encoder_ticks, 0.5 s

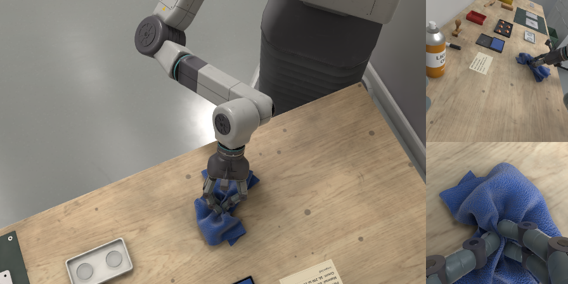R joints 61 21 -59 105 28 -92 136, 669 -51 922, 54 7 -84, 25 -96 8, 0, tips 0 -6 142, 12 9 145, -12 12 146. L joints 14 53 44 112 -79 90 -102, 469 412 1186, 66 -60 -45, -55 -79 25, 126, tips 0 75 145, 12 -74 147, -12 -74 147. Torso joints 210. Camera 999 124 2125, -36 -20 -91, -37 93 -5
2741,2290,1374,3242,2372,1003,3595,0,0,-6,142,12,9,145,-12,12,146,2203,2650,2547,3323,1153,3070,884,126,0,75,145,12,-74,147,-12,-74,147,210

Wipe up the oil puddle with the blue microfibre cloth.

2791,2269,1396,3278,2428,933,3585,0,0,11,133,12,-10,137,-12,-4,139,2202,2649,2548,3325,1153,3070,885,126,0,75,145,12,-74,147,-12,-74,147,210
